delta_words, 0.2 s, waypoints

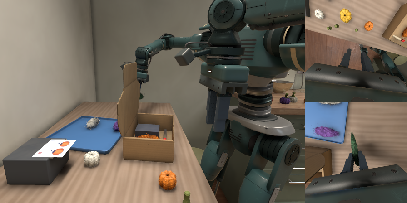R -75 211 904, -14 99 -4, -24 0 97, 15. L 136 138 362, -1 100 1, -9 -1 100, 30. Base. Camera 337, 1 26 97, 100 -2 0

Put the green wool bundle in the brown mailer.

R right 40 tipaway 1 cw 9 tipright 2 close 2 L right 0 B500500500
